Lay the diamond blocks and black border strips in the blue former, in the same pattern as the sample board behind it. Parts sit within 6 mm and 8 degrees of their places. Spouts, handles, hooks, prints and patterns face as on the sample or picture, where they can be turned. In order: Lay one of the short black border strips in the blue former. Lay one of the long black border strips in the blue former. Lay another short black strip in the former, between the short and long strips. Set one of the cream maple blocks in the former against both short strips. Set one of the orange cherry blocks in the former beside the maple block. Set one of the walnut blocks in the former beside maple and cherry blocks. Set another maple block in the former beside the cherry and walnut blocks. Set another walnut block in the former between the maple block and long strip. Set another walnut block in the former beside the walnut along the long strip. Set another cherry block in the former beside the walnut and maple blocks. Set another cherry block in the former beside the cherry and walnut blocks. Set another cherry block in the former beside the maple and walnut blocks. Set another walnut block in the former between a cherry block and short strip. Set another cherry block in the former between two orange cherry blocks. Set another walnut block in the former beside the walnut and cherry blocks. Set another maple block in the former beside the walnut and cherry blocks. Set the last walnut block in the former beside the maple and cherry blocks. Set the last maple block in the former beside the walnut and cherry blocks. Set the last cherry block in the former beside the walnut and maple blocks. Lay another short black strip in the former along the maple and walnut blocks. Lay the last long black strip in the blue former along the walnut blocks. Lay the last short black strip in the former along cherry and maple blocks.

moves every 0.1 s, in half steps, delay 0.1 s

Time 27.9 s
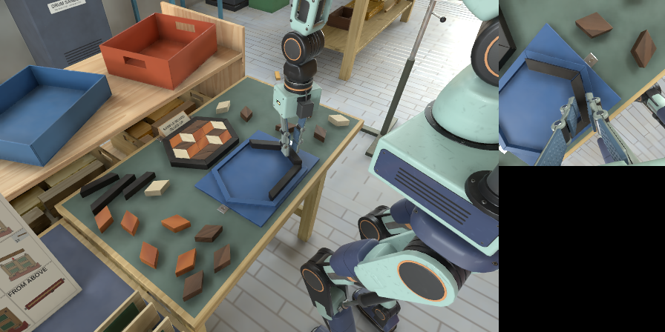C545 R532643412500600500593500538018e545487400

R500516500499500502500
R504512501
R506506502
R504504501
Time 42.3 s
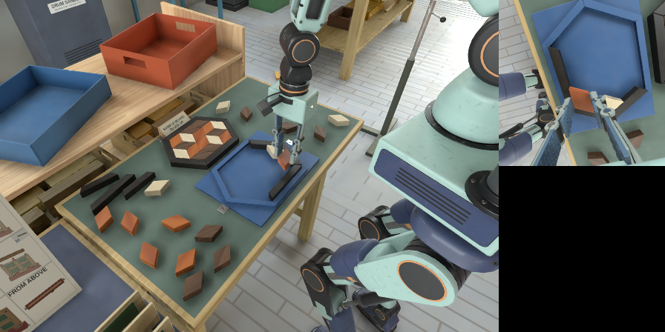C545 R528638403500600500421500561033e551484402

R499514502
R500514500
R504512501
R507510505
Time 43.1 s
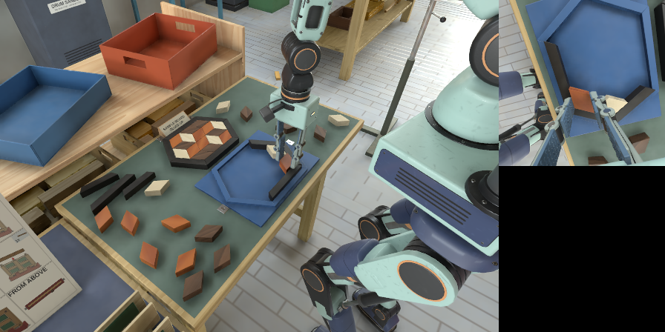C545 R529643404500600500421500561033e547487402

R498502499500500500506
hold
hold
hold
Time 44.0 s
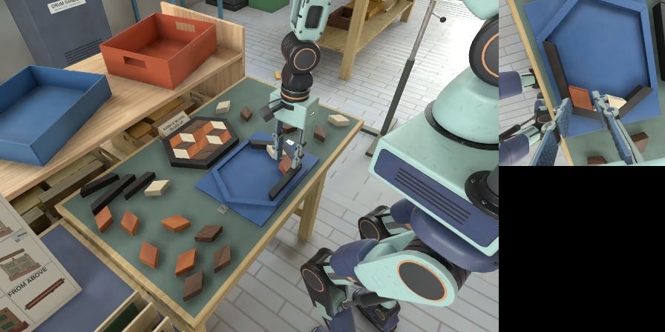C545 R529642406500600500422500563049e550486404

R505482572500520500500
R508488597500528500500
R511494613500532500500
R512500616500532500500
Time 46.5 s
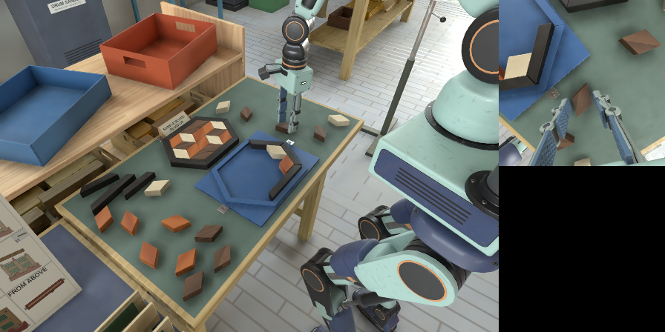C545 R534647446500600500453500588034e566497428

hold
hold
R500500500500500500496
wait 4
R500490500
R500478500
R497462490500496500500
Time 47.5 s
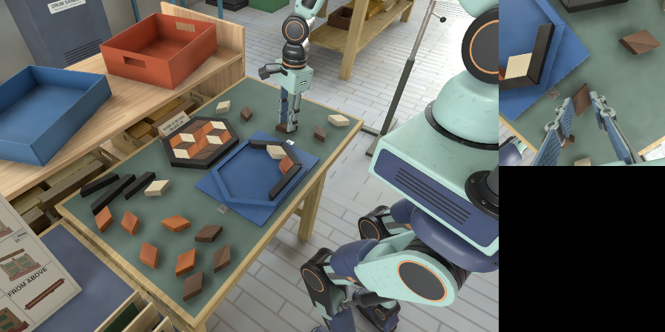C545 R534645446500600500453500588033e567495428

R493452478500492500500
R484456453501486498500
R476472427501478498500
R467488400500468500500
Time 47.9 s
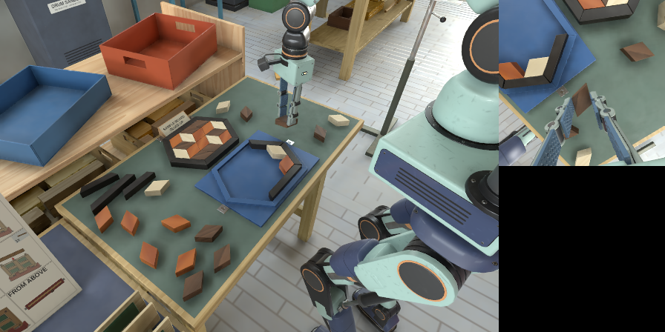C545 R531636439500600500446500584033e566488420

R461500383500462500500
R462508387498464499500
R468512404498470499500
R481510437497478501500
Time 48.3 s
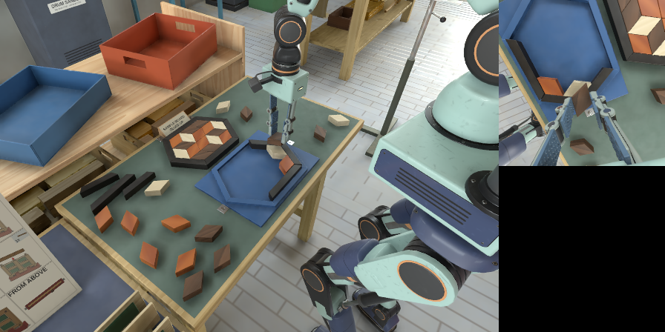C545 R523637416500600501426500568033e555486409

R489506462497486501500
R494504481
R498502495
hold
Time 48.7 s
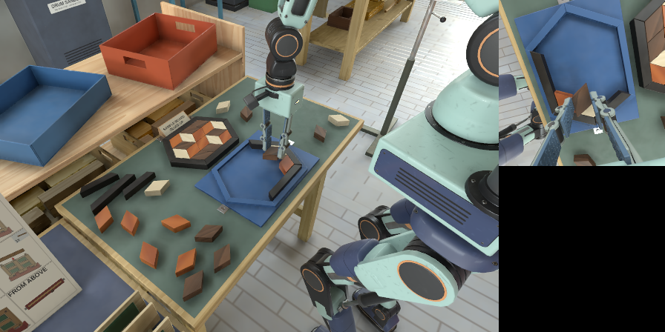C545 R521638408500600500421500561033e552486407

hold
R502504501
R502510501
R503514499
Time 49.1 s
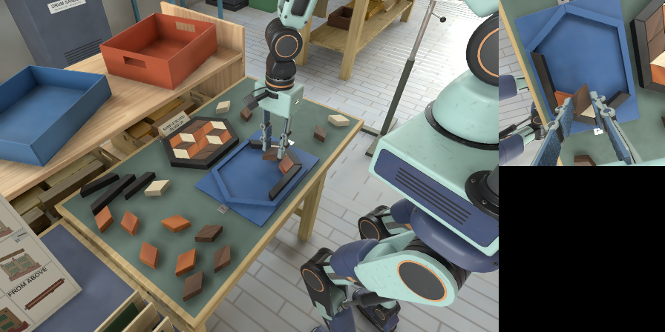C545 R521639408500600499421500561033e552487407

R500512500502500501500
R504510501
R509510504
R509512504
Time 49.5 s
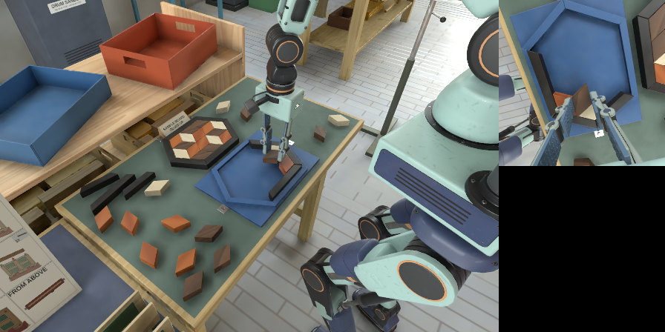C545 R521641408500600500421500561033e550488407

R506514502
R500510500
R498504499500500500510
R498500499500500500506
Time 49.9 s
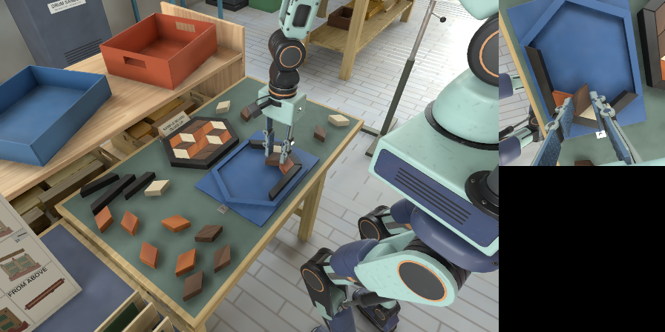C545 R522644409500600500421500561033e548490407

R500500500
hold
hold
hold
R502496501
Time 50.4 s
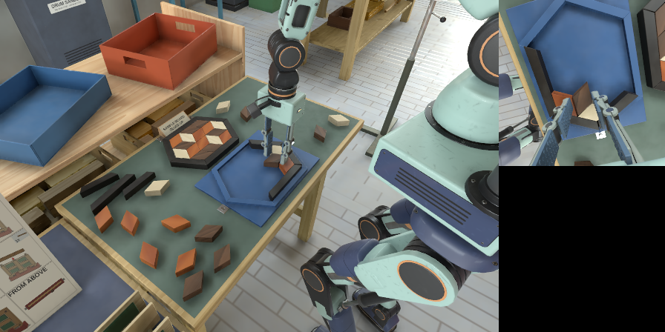C545 R522644409500600500421500561039e548490407

R505490504500502500510
R518484515500508500500
R532478529500516500500
R552480548500524500500
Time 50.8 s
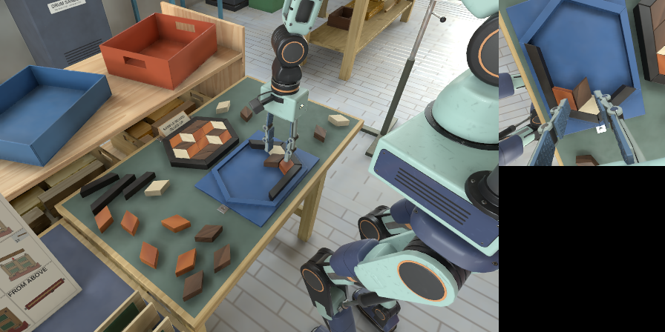C545 R526640412500600500425500566049e553487408

R570488563500532500500
R582496576500538500500
R592498584500542500500
R594500585500542500500
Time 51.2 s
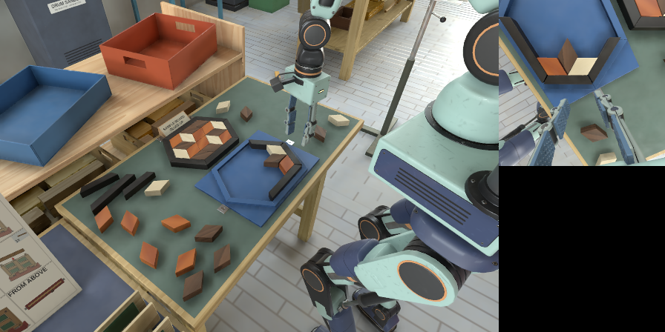C545 R544639428499600500445499584049e567485417

R592500584500540500500
R592500584501542498500
R589500581501540498500
R580500571501536498500
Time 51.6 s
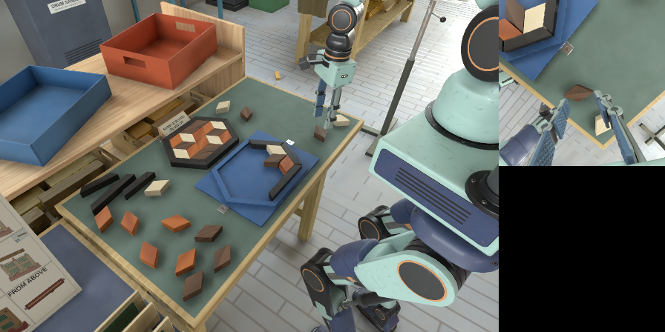C545 R564639445500600500473500596049e585486426

R567500560500530500500
R545500540500520500500
R527500525501512498500
R511500511
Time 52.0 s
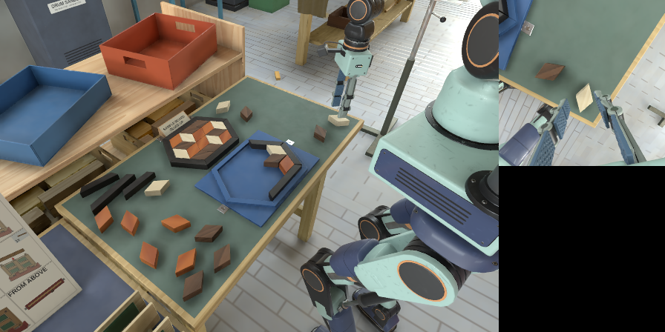C545 R575639455500600499490501599049e595487429

R503500503
hold
hold
R503510499500502500500
R505520498
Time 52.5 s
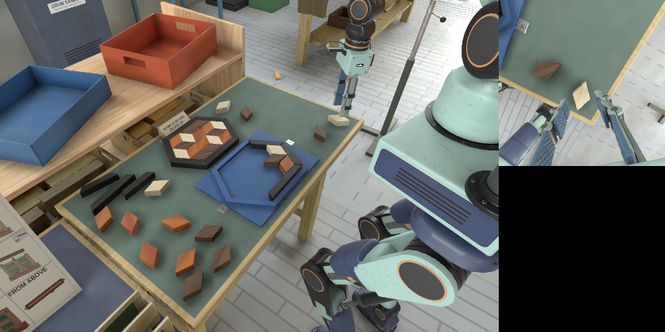C545 R575639455500600500490500600049e594488429

R503530497
R501530498
R501524498
R500516500
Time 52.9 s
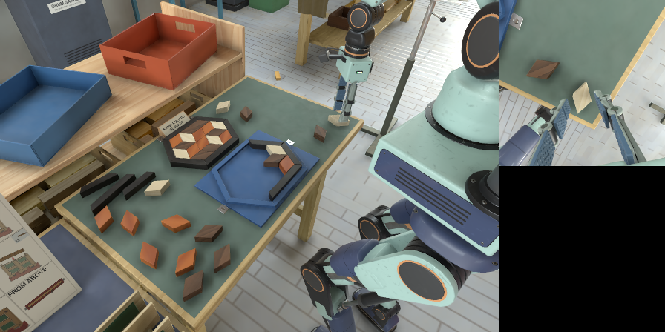C545 R576645455500600500491500600049e592492433

hold
hold
R500500500
R500500500500500500481
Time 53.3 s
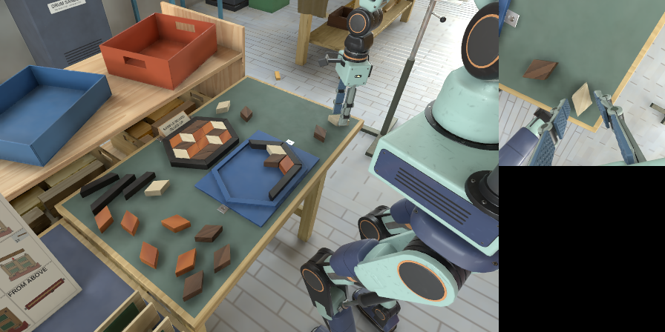C545 R576646455500600500491500600049e591493433

hold
hold
hold
hold
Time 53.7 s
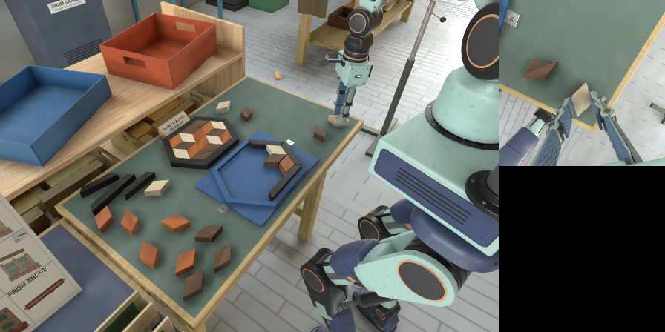C545 R576646455500600500491500600033e591493433

hold
R500500500500500500496
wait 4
R500490500
R498478499
R494462493
R487454484500502500500
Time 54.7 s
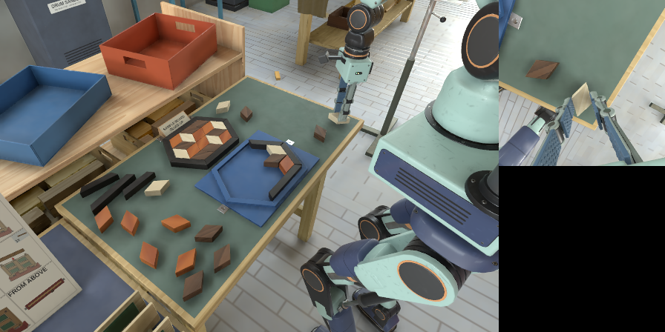C545 R575642454500600500491500600033e593489430

R472460468500504500500
R450472451500506500500
R431486433500508500500
R418496418498508499500
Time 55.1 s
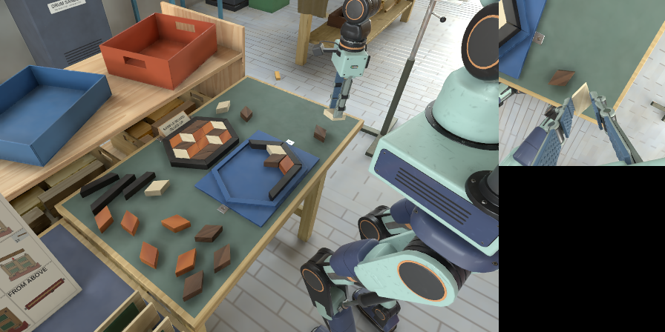C545 R565635444500600501495499600033e585483422

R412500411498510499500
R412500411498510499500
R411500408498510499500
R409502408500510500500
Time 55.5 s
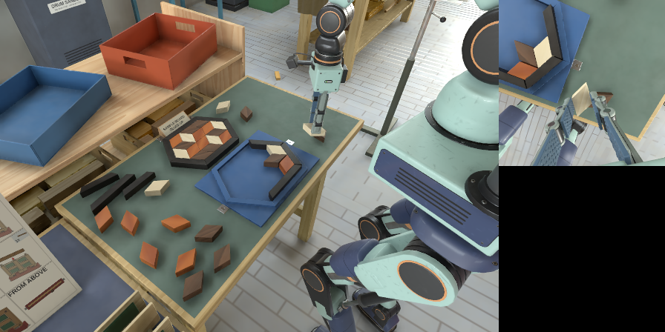C545 R546635425500600500503500600033e565481411

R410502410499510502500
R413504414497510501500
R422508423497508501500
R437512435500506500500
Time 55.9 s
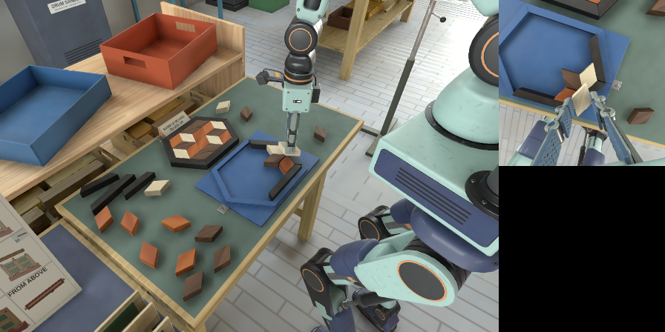C545 R527636407500600500511500599029e550482397

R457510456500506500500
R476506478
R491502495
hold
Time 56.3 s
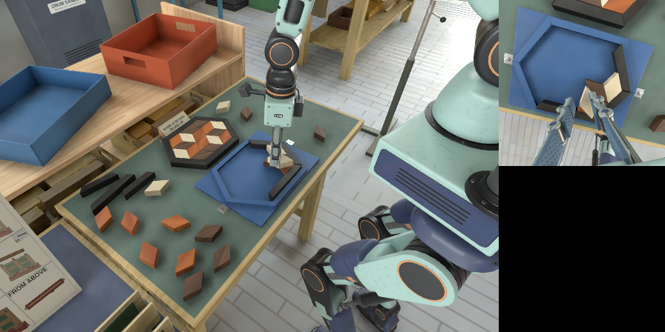C545 R520638401501600500513500599029e545484392

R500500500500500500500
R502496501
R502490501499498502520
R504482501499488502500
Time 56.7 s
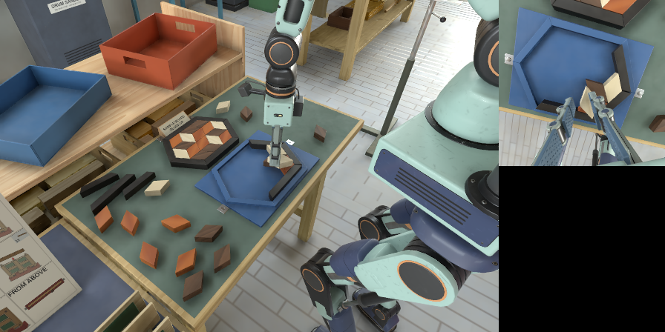C545 R521637401500600500513500599030e546483392

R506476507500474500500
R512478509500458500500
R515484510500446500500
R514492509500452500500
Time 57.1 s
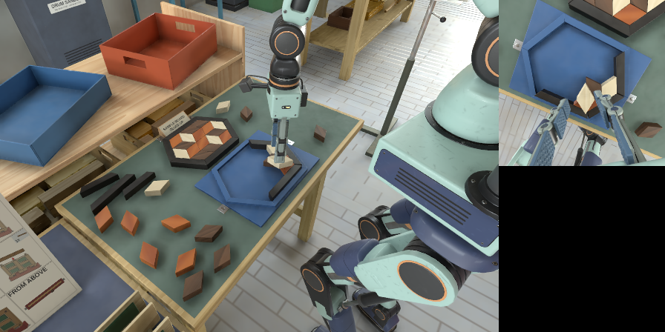C545 R523632402500600500484500599049e552480395

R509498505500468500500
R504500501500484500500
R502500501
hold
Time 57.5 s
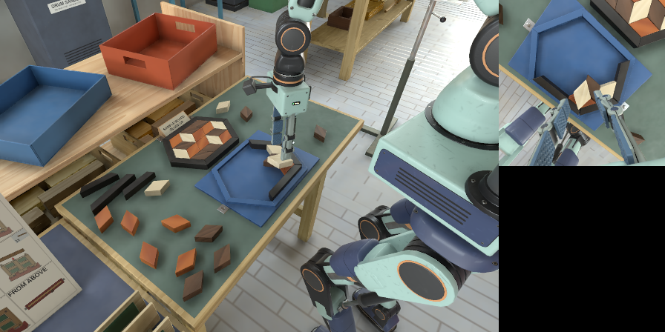C545 R524632403500600500469500595049e553479396

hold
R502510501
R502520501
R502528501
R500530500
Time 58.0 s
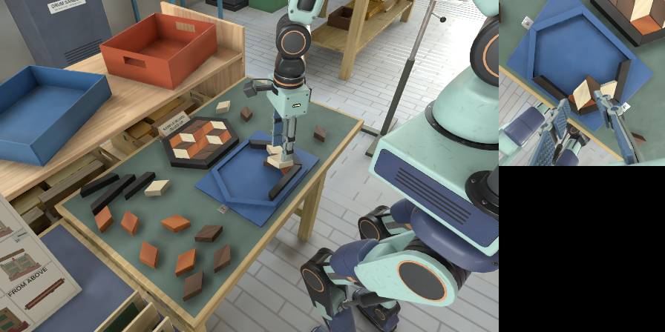C545 R524635403500600500469500595049e550482397

R500524500
R500514500
R500506500
R500502500
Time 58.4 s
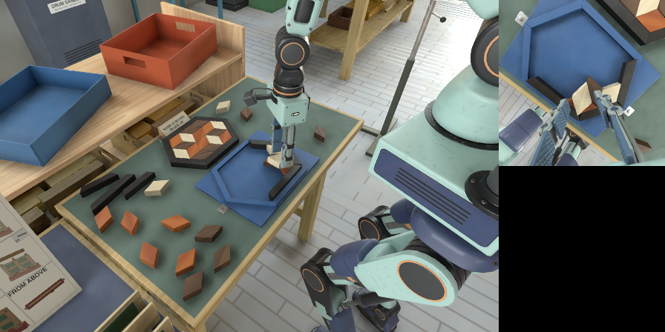C545 R525639403500600500469500595049e547485398

hold
R500500500500500500481
R500500500
hold
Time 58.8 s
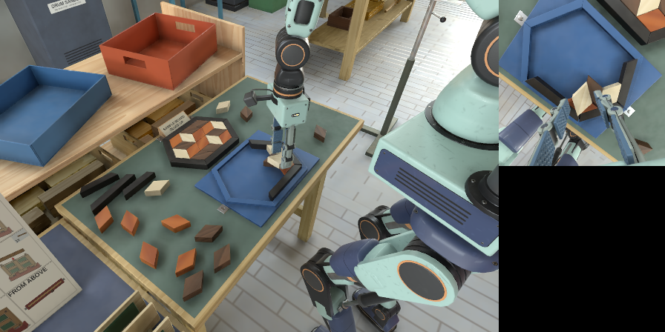C545 R525640403500600500469500595046e547485398

hold
hold
hold
R500500500500500500496
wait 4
R500492500
R500484500
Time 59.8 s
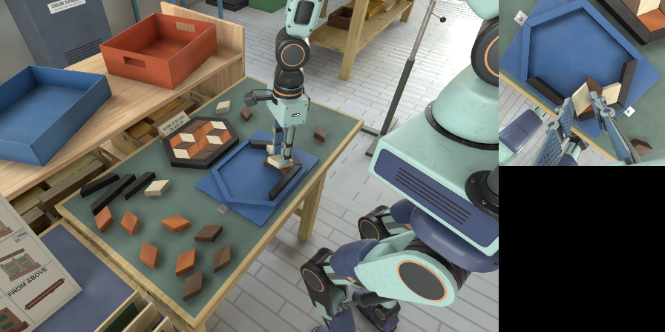C545 R525640403500600500469500595033e547484397

R500480500500502500500
R498482499500506500500
R493490495500518500500
R488500491498532499500
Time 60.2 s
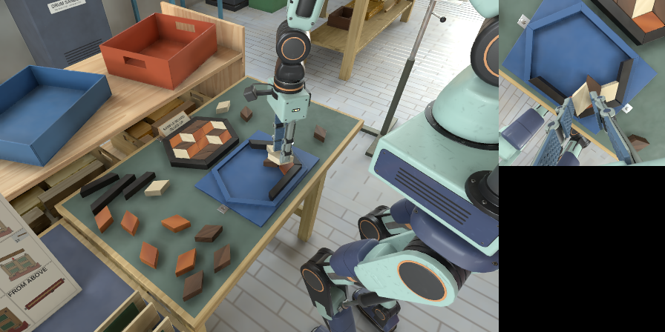C545 R524636403500600500473500596033e550482396

R485508490498544499500
R483512489500550500500
R487510489500540500500
R490506492500526500500
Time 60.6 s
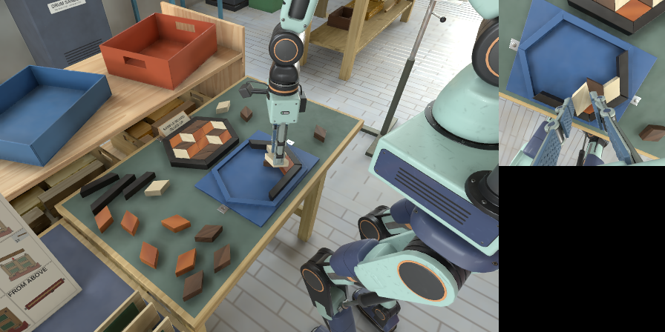C545 R521637401500600500505500600033e546484393

R496502499500512500500
hold
R500500500
hold
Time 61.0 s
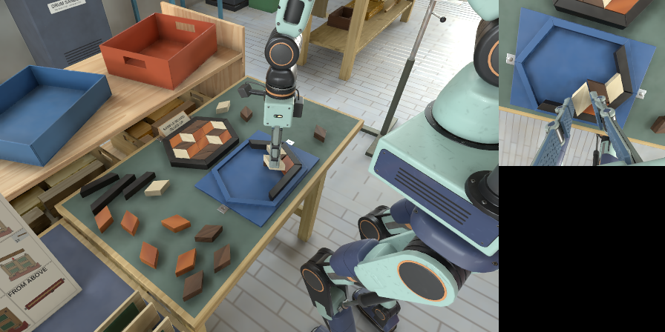C545 R520638400500600500513500599033e545484393

hold
R499504497
R499508497
R499512497
R500514500
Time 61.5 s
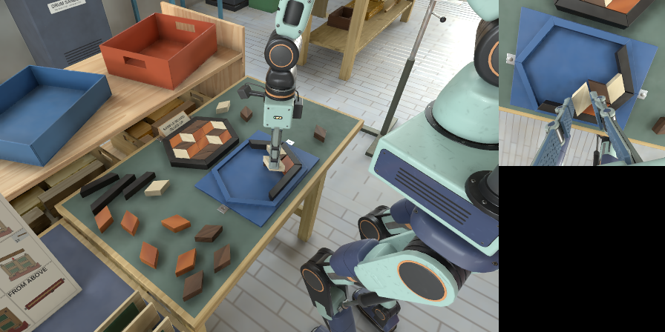C545 R520639400500600500513500599033e543485393

R504512501
R507510503
R507512503500502500500
R504514501
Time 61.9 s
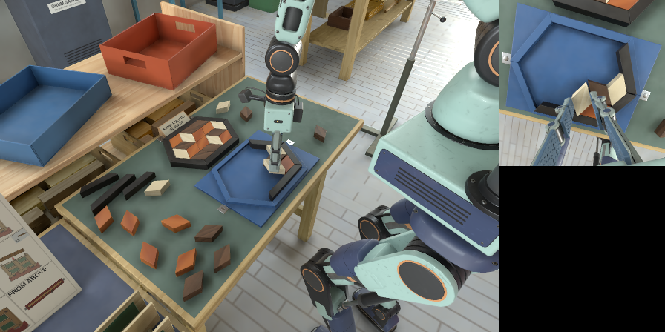C545 R521642400500600500513500599033e542487394

R500510500
R498504499500500500510
R498502499500500500506
R500500500
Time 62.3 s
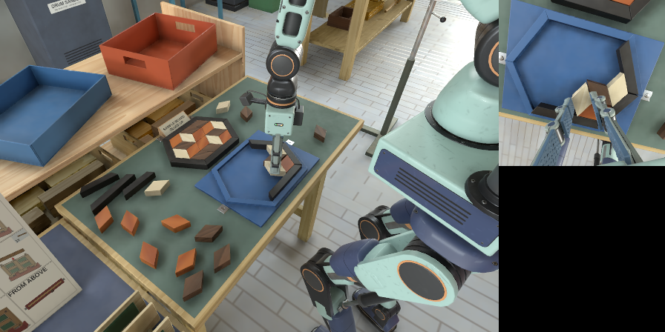C545 R521644400500600500514500599035e541488394

hold
hold
hold
R497492497500498500500
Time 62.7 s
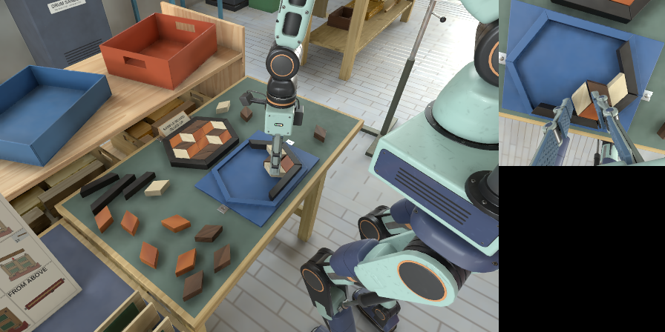C545 R521644400500600500514500599039e541488394

R495482490500496500510
R487476474500490500500
R477478453500484500500
R463488428500478500500
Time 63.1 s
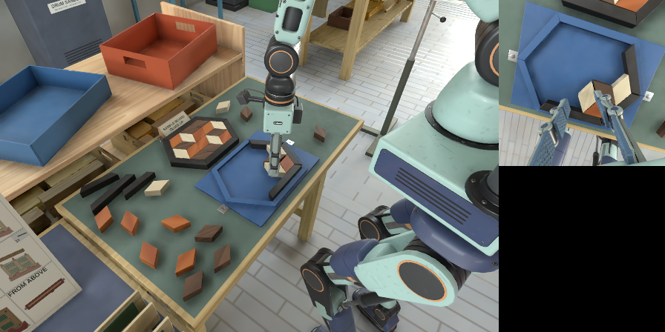C545 R518639394500600500506500600049e542485389

R454496412500472500500
R450500402500468500500
R446500394500464500500
R447502392500464500500
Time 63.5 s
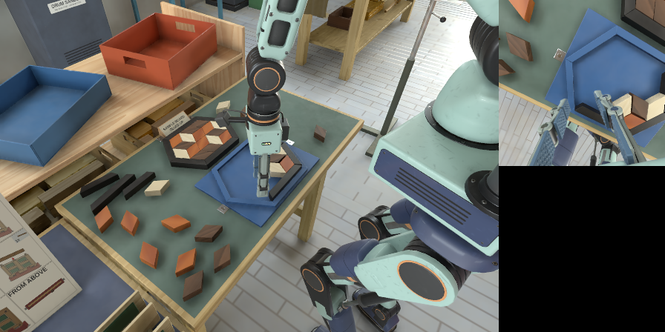C545 R507639374500600500483500599049e536486375

R446502394500464500500
R446500394499466502500
R447500398499466502500
R454500408498470499500
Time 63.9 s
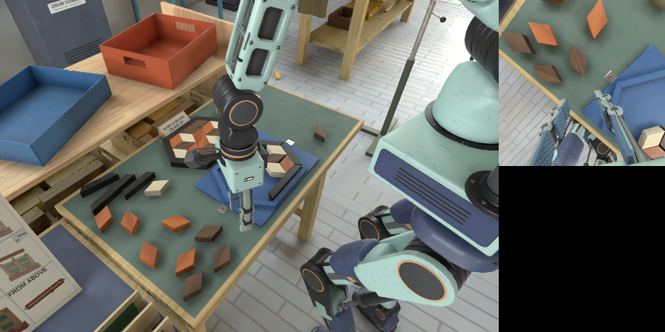C545 R495639351500600501458499591049e532490362

R461500423498476499500
R473500447499484502500
R483500470499490502500
R492500486
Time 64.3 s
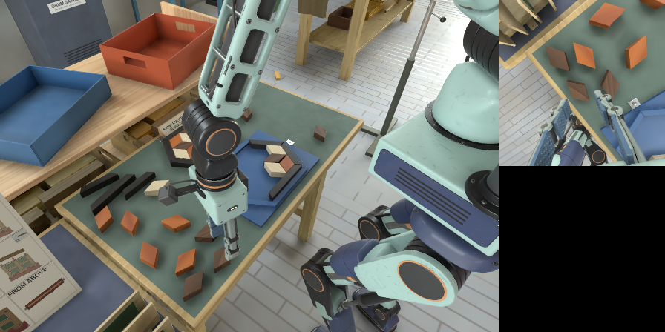C545 R489639338500600501446500584049e529493356

hold
hold
hold
R498510499500498500500
